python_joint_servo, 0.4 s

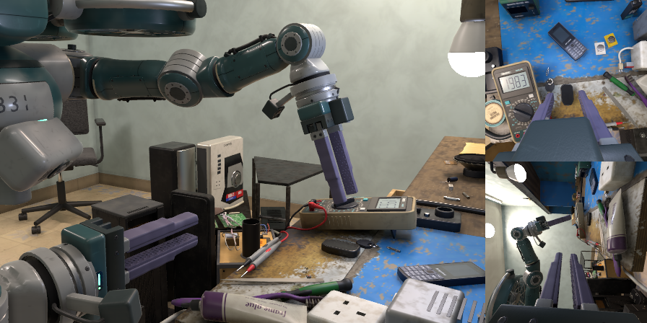R joints 56 32 -64 56 158 -63 172, 448 -31 107, 14 99 0, -5 1 -100, 14. L joints 84 14 -35 32 37 -90 4, 549 233 101, 33 -1 -94, -3 -100 0, 44. Torso joints 407. Camera 731 -412 290, -47 85 -22, 87 48 0
right.servo_j([0.986, 0.561, -1.110, 0.969, 2.759, -1.107, 2.997])
right.gripper.move(0.014)
left.servo_j([1.460, 0.237, -0.615, 0.557, 0.654, -1.566, 0.067])
left.gripper.move(0.044)
torso.move(0.407)

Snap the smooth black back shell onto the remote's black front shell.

finish()
